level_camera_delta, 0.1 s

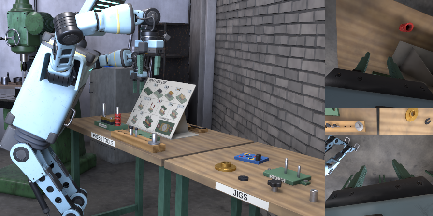R -50 144 1703, 0 100 -1, 77 -1 -64, 74. L -138 342 2604, 0 100 0, 65 0 -76, 49. Base. Camera 514, 0 17 99, 100 -2 0

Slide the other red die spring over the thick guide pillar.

R500501500 L553494498500463500499 B500500500
